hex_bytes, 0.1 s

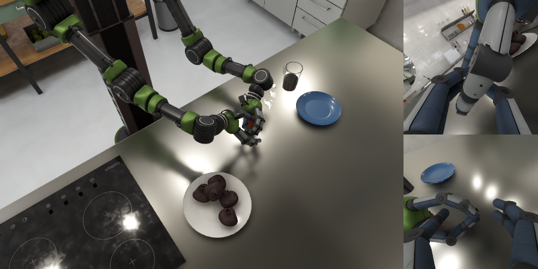R 151 958 654, 83 55 1, -1 3 -100, 80, tips 0 -49 146, 12 48 146, -12 47 147. L 149 962 656, -1 0 -100, -76 65 0, 0, tips 0 6 144, 12 -3 146, -12 -3 146. Camera 1060, -5 83 56, 100 5 0

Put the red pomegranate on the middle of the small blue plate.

8008017368008008005C5800800800800800800800800800800800800800800800A258008DE80380072E80280072E803
